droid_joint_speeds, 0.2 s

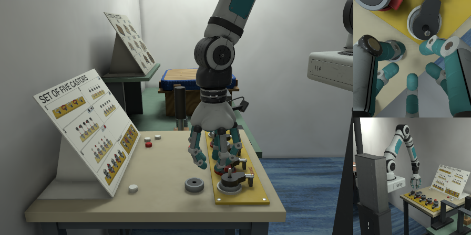R joints -11 35 119 0 26 -51, 504 85 89, 1 0 -100, 47 88 0, 41, tips 0 -28 147, 28 -9 147, 17 23 147, -17 23 146, -27 -9 146. Torso joints 752. Base. Camera 662 682 399, -12 -94 -31, -99 13 -4

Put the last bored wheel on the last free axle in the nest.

[0.19, 0.19, -0.31, 0.00, 0.12, -0.19, 0.66, 0.000, -0.035, 0.000, 0.029, -0.008, 0.003, 0.020, 0.029, 0.001, -0.024, 0.028, 0.004, -0.033, -0.010, -0.001, 0.000, 0.000, 0.000, 0.00]
